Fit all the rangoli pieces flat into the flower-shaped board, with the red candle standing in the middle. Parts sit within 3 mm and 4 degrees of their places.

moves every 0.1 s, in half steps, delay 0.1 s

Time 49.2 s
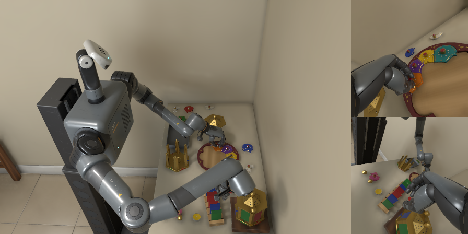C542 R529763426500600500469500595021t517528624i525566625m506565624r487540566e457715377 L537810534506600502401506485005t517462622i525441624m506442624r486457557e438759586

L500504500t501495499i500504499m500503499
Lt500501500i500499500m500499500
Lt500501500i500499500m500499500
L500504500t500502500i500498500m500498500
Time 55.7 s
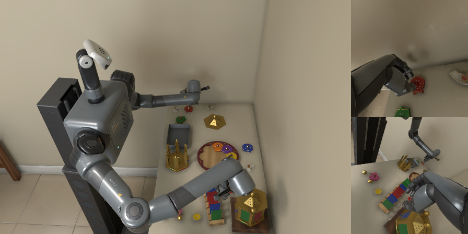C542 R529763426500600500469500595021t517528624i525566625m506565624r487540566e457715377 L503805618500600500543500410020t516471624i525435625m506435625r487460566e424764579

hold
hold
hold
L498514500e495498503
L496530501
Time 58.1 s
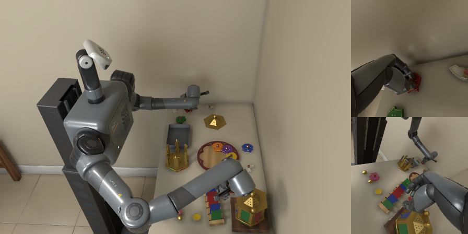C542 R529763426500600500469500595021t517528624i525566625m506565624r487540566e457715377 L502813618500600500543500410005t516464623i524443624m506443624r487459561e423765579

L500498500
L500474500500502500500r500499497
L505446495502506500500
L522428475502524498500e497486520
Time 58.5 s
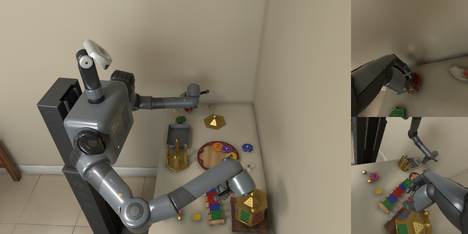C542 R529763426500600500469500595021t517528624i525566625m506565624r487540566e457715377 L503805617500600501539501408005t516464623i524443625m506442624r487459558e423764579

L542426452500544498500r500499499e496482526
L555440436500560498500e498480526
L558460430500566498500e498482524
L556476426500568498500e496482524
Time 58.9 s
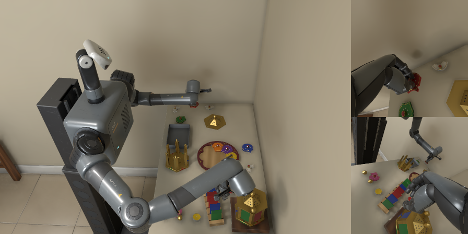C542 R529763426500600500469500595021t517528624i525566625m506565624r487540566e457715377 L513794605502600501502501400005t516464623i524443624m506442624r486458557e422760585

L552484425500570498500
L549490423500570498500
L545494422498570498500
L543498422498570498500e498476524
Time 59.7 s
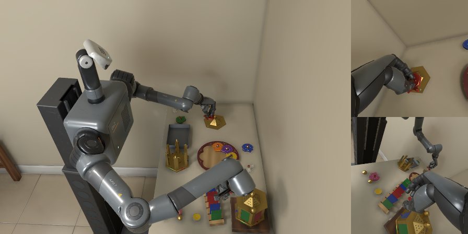C542 R529763426500600500469500595021t517528624i525566625m506565624r487540566e457715377 L531792570504600498414502449005t516464623i524443624m506442624r486458557e423752594

L525500417496570497500e522472526
L524500415496570497500e532466527
L522500414496570497500e539468522
L518500414496570499500
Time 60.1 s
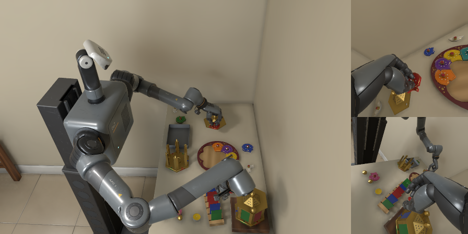C542 R529763426500600500469500595021t517528624i525566625m506565624r487540566e457715377 L535792552503600494400503499005t516464623i524443624m506442624r486458557e430746599

L513498415496570499500
L510498412496570499500
L506498410496570499500
L504498410496570499500
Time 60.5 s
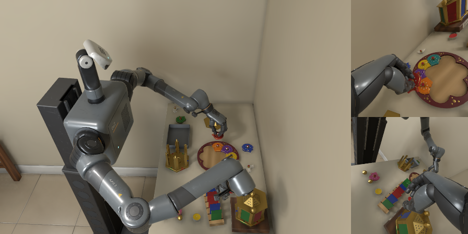C542 R529763426500600500469500595021t517528624i525566625m506565624r487540566e457715377 L537792530499600492416503555005t516464623i524443624m506442624r486458557e443738601

L502500409496568499500
L496506406496570501500
L493514406496570501500e574514457
L490526407498566502500
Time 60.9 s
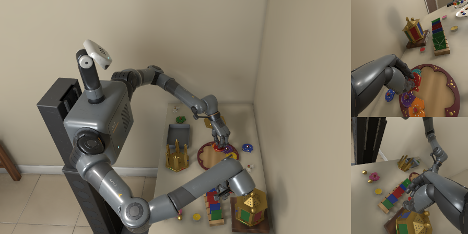C542 R529763426500600500469500595021t517528624i525566625m506565624r487540566e457715377 L535794513494600492450504586005t516464623i524443624m506442624r486458557e459738596

L489540415498558500500
L491550444498540500500t505474488
L494552473500520500500
L497532493500506500500
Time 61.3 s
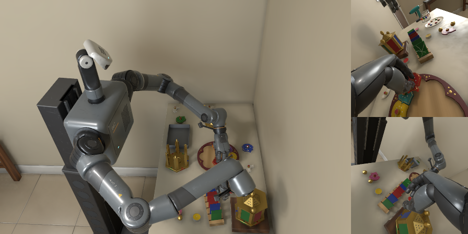C542 R529763426500600500469500595021t517528624i525566625m506565624r487540566e457715377 L533805500492599494479504598005t517464623i524443625m506442624r486458557e468743585

L498510500
hold
hold
L500508502496500497500
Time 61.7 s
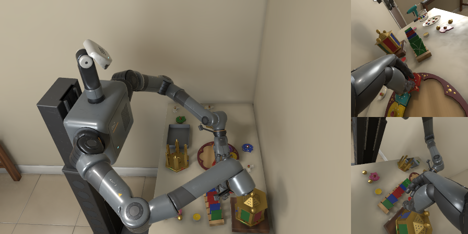C542 R529763426500600500469500595021t517528624i525566625m506565624r487540566e457715377 L533805500492599494479504598005t517464623i524443625m506443624r486458557e468744585

L499514506492502497500
L499516506
L500512502
L498508498
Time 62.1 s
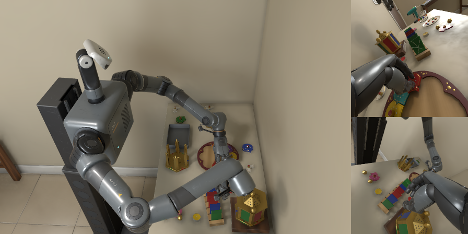C542 R529763426500600500469500595021t517528624i525566625m506565624r487540566e457715377 L533808501493599491480508598005t517464623i524443625m506443624r486458557e467745585

L500506498
L500506500
L500504502
L502502502
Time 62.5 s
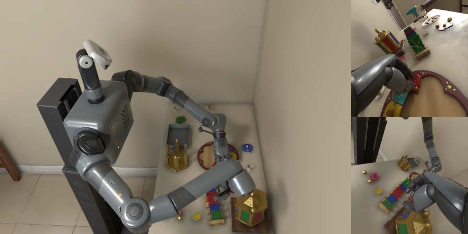C542 R529763426500600500469500595021t517528624i525566625m506565624r487540566e457715377 L533809501493599491480508598005t517464623i524443625m506443624r486458557e467746585

L504502503500498498500
L500504500503498494500
L496504497507500491500
L496504497509500491500
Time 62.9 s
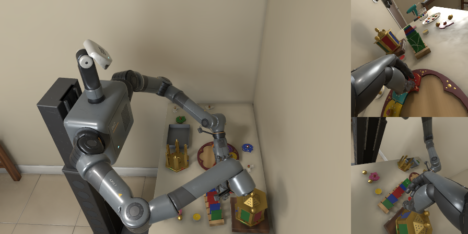C542 R529763426500600500469500595021t517528624i525566625m506565624r487540566e457715377 L533810501498600494480505598005t517464623i524443625m506443624r486458557e466746585

L497504495507498491500
hold
hold
Lt503474489m500514493
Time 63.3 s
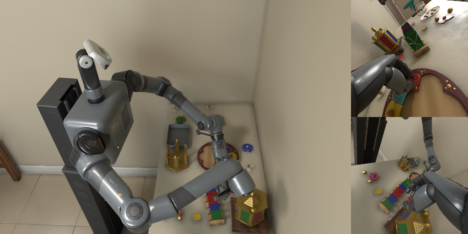C542 R529763426500600500469500595021t517528624i525566625m506565624r487540566e457715377 L533811500501600496479504598005t517463623i524443625m506442624r486458557e465746585

hold
hold
L500502500
L500504500t503480493i499512496m500510495
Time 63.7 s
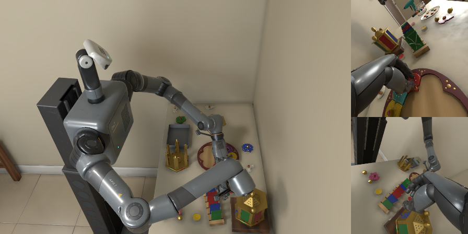C542 R529763426500600500469500595021t517528624i525566625m506565624r487540566e457715377 L533811500501600496479504598005t516464623i524443625m506442624r486458557e465746585

Lt501493498i500504499m500504499
Lt500501500i500499500m500499500
Lt500501500
L500506500t500502500i500498500m500498500
Lt500502500i500498500m500498500
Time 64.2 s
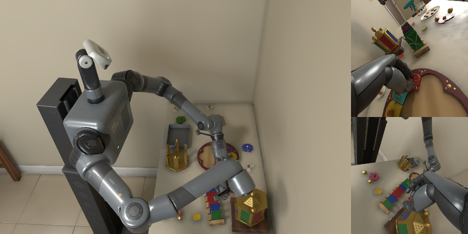C542 R529763426500600500469500595021t517528624i525566625m506565624r487540566e457715377 L533811500501600496479504598009t516465623i525440625m506440625r486458557e466746585

Lt500506500i501494499m500494499r500501501
Lt500507500r500501505
Lt500508501i500497500m500497500r500502506
L500504502t500508501r500501506
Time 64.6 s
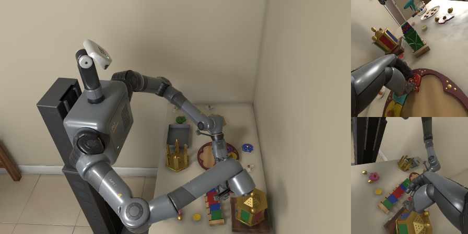C542 R529763426500600500469500595021t517528624i525566625m506565624r487540566e457715377 L533811500501600496479504598018t517469622i525435624m506435624r487459561e466746585

Lt501508501r500501505
L500496502t501508502
L499486504i500499500r500500502
L499464504t500503501
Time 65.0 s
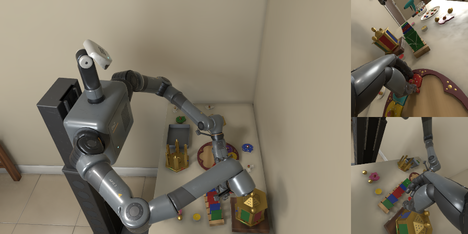C542 R529763426500600500469500595021t517528624i525566625m506565624r487540566e457715377 L533809501501600496479504598026t517477624i525435625m506435624r487460566e466746585

L494448513500504500500t499497500m500499500
L477454545502518500500t499495499
L459470579502534500500
L450484599502542500500
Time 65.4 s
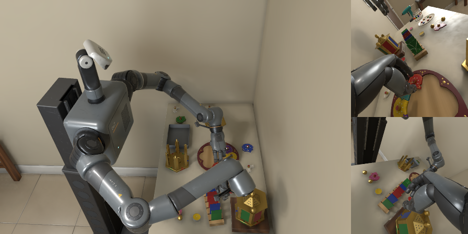C542 R529763426500600500469500595021t517528624i525566625m506565624r487540566e457715377 L529801510501600498492503600022t516473623i525434625m506434625r487460566e463738593

L447496607502544500500
L446500609500544500500
L446500609502544502500
L446500609502544502500
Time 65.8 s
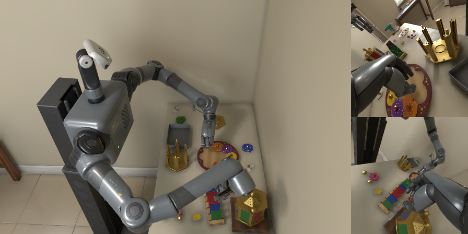C542 R529763426500600500469500595021t517528624i525566625m506565624r487540566e457715377 L517800533500600498524502597022t516472623i525434625m506434625r487460566e455728603

L446500609502546500500
L446500611502546500500
L446500611502546500500
L446500609502544500500e477450517
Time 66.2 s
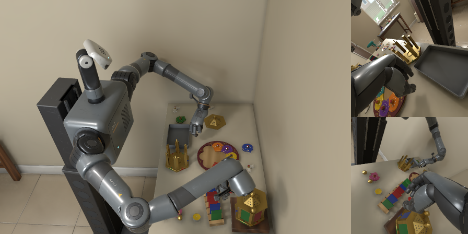C542 R529763426500600500469500595021t517528624i525566625m506565624r487540566e457715377 L504800559500600498558501582022t516472623i525434625m506434625r487460566e448718608

L444500609504544501500e482446513
L444500609504546501500e484446510
L446500609502546500500e485446508
L447506607502544500500e489452504
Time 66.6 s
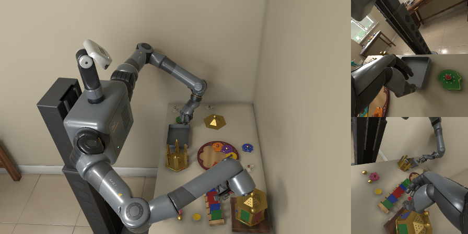C542 R529763426500600500469500595021t517528624i525566625m506565624r487540566e457715377 L494800580500600499579500561022t516472623i525434625m506434625r487460566e444706610

L453512596502538500500
L466524572502528500500
L480534539502516502500
L491526517
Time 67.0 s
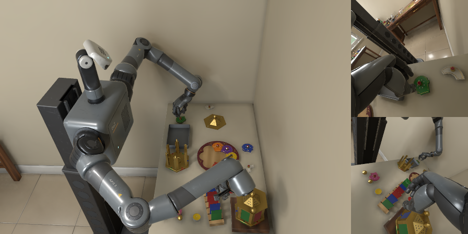C542 R529763426500600500469500595021t517528624i525566625m506565624r487540566e457715377 L486805595500600499590501543022t516472623i525434625m506434625r487460566e442703611

L497510504502502500500
hold
hold
L500516500
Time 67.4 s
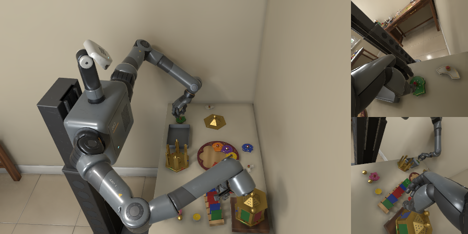C542 R529763426500600500469500595021t517528624i525566625m506565624r487540566e457715377 L487806596500600500590500543022t516472623i525434625m506434625r487460566e442704611

L502532500
L500534500
L500526500t500498500i500502500m500502500
L498518500t501497499i500503499
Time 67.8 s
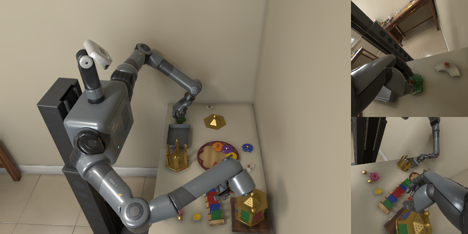C542 R529763426500600500469500595021t517528624i525566625m506565624r487540566e457715377 L487812596500600500590500543021t516472623i525435625m506435625r487460566e441711610

L500510498t501488497i499507498m500506498r500500498
Lt500499500i500501500m500501500r500500501
Lt501493498i500504499m500504498r500500499
L500502502t502487496i500506498m500506497r500500497
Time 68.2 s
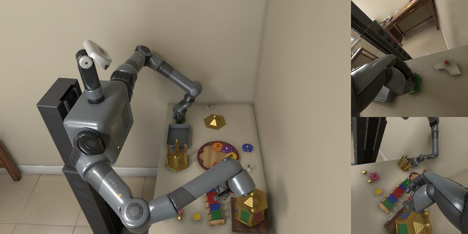C542 R529763426500600500469500595021t517528624i525566625m506565624r487540566e457715377 L487813595500600500590500543011t517466622i525439624m506438624r487460566e442712610

Lt503478491i499511496m500511495r500500497
Lm500511496r500500497
Lm500512496r500500497
Lt501488496i500504499m500509497
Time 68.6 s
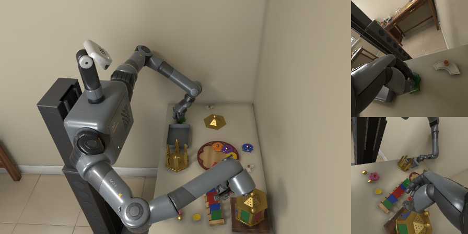C542 R529763426500600500469500595021t517528624i525566625m506565624r487540566e457715377 L487813596500600500590500543004t518462621i524443622m506439623r487460562e442713610

Lr500500497
Lt500489496
L500496498t500487496i500505499m500510497r500499497
L501472496t501484495i499506499m500511496
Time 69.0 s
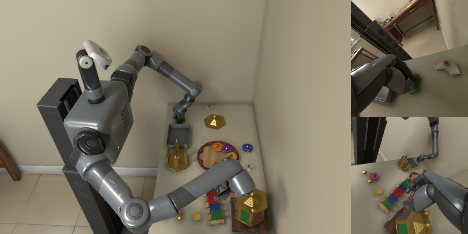C542 R529763426500600500469500595021t517528624i525566625m506565624r487540566e457715377 L487812595500600500590500543005t517462622i524443623m506439624r487459558e441712610

L506448489502498502500t501487496i500505499m500510496
L519438456501496504500t501486495i500506498m500511495r500499499
L530442422501494504500
L540460401499492504500
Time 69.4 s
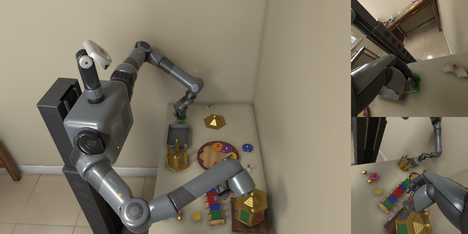C542 R529763426500600500469500595021t517528624i525566625m506565624r487540566e457715377 L490801587498600502589501545005t517462622i524444623m506439624r487458557e443706610

L546480390500490502500m500512495r500499499
L549494384500488502500
L549498384499490504500r500499500
L549500382499490504500
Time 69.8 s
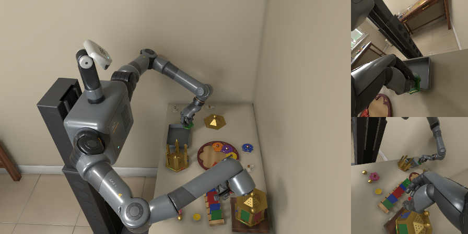C542 R529763426500600500469500595021t517528624i525566625m506565624r487540566e457715377 L502798559495600502585503552004t517462622i524444623m506440624r486457556e452721606

L547500384501490504500
L547500384502490502500t501484494i500506498m500512495
L547500384500490502500t500485495
L549502384500488502500t501484494
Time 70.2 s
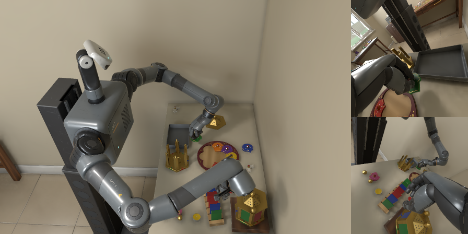C542 R529763426500600500469500595021t517528624i525566625m506565624r487540566e457715377 L512798534492600503581504558004t517463622i524444623m506440625r486457556e465734594

L546502386500488502500t501481492i499507497m500514493
L546504390500490502500t502478491i499508497m500515493
L542512399500492502500t502477490i499509497m500516492e552520427
L528526427498494500500m500517492
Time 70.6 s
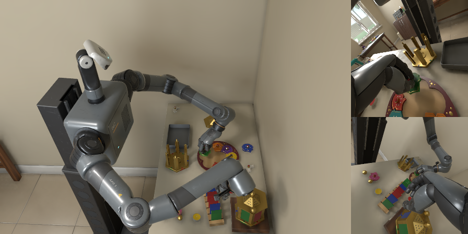C542 R529763426500600500469500595021t517528624i525566625m506565624r487540566e457715377 L521800511490599503577506564003t517462622i524445623m506440625r486457556e478742578

L514538462498496498500
L504528488
L502510500t502480491i500507497m500515492
Lt501483493i500506498m500514493
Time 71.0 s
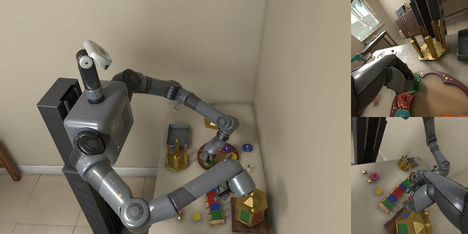C542 R529763426500600500469500595021t517528624i525566625m506565624r487540566e457715377 L523805508491600502576505565003t517462622i524445624m506440625r486457556e480744573

Lt501485495i500504499m500513494
L500500500500498500500
L497504504497494504500t501485494i500505498
L497508508495490505500
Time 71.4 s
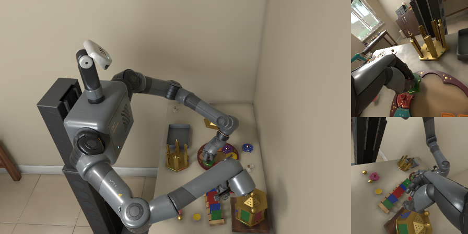C542 R529763426500600500469500595021t517528624i525566625m506565624r487540566e457715377 L522806508489599501574507567004t517463623i524445624m506440625r486457556e479744573

L497514506495492503500
L498516502
L500512500
L500506500
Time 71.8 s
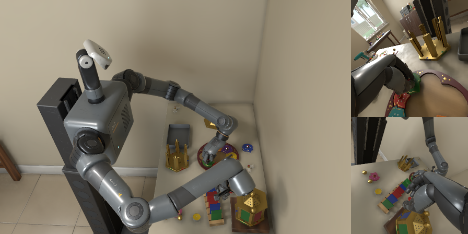C542 R529763426500600500469500595021t517528624i525566625m506565624r487540566e457715377 L522808509488599499572509569004t517463622i524445624m506440625r486457556e478745573

L500504500
L500504500
L502504498
L502502498500502498500
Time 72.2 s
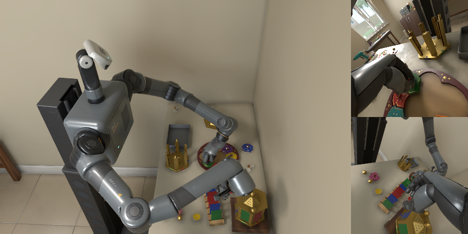C542 R529763426500600500469500595021t517528624i525566625m506565624r487540566e457715377 L522809508489599499572509568004t517463622i524445624m506440625r486457556e478746573

L500502498499502494500
L498504500500500488500
L496504501500500488500
L496504501498500490500
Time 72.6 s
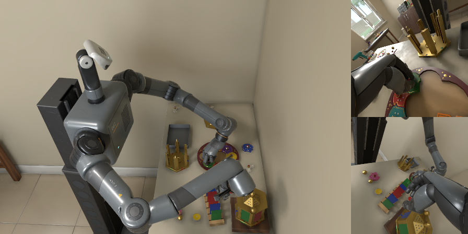C542 R529763426500600500469500595021t517528624i525566625m506565624r487540566e457715377 L522810508495600499573504568004t517463622i524445624m506440625r486457556e476746575

L498502500
L498500500501500496500i500503499m500514493
L500500500500500498500
L500500500
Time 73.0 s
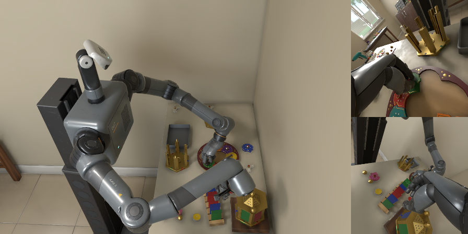C542 R529763426500600500469500595021t517528624i525566625m506565624r487540566e457715377 L522810508499600498573502568004t517463622i524445624m506440625r486457556e475746576

hold
L498502498
L498504498502498500500t501488496i500503499m500510495
Lt500496499i500501500m500504499
L498504500t500501500i500499500m500499500
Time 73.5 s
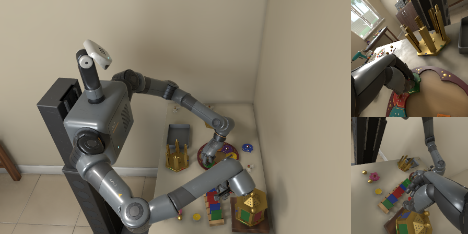C542 R529763426500600500469500595021t517528624i525566625m506565624r487540566e457715377 L522811508499600499573502569004t517463622i524445624m506440624r486457556e475746576

Lt500501500i500498500m500499500
Lt500501500i500497500m500498500
Lt500502500i500497500m500498500
Lt500504500i500496500m500496500
Lt500505500m500496500
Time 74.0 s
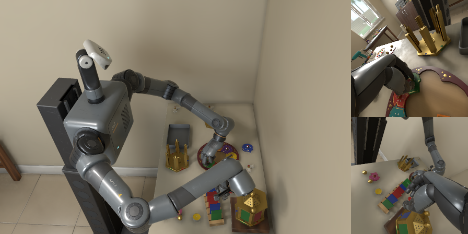C542 R529763426500600500469500595021t517528624i525566625m506565624r487540566e457715377 L522811508499600499573502569012t517466622i525440624m506436625r486457556e475746576

hold
Lt500504500m500497500
L500500502t500505501i500498500r500501502
L500494502t500507502i500497501r500501505
R500494500 L500484500t500507502i500497501m500501500r500501505
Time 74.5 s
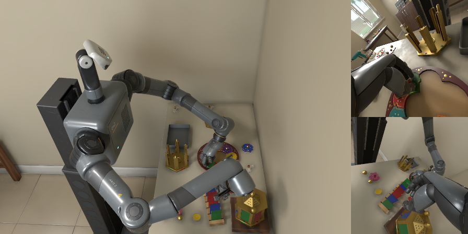C542 R529763426500600500469500595021t517528624i525566625m506565624r487540566e457715377 L522811508499600499573502569019t517470622i525438624m506432625r487458558e475746576

R498470498 L498460498t500502501m500502500r500501505
R497440493 L493438491500502500500t500498500i500499500r500501505
R494418477 L476432462500506498500i500499500r500501504
R490412458 L456438430500510500500r500501503
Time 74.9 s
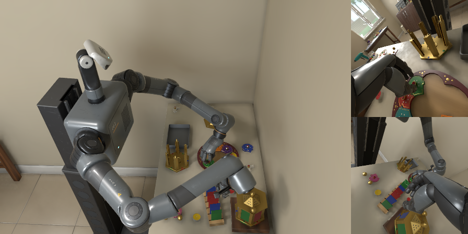C542 R529754425500600500469500595021t517528624i525566625m506565624r487540566e456711376 L521801506499600499573501568022t517473624i525435625m506434625r487459565e476743578

R488438446 L440456406500512500500
R489470444 L434476394500514500500
R493492465e489488490 L432492392500514500500
L432496392500514500500
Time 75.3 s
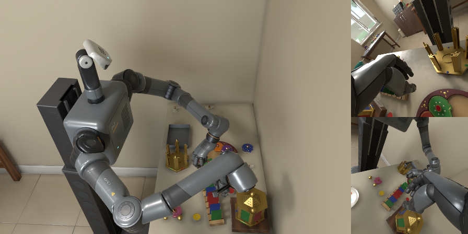C542 R526743413500600500469500595021t517528624i525566625m506565624r487540566e453707372 L506793483500600500580501560021t517472624i525435625m506434625r487460567e480747569

L432498394500514500500
R500500502 L432500394500514500500
L432504392500514500500
L432508394500514500500
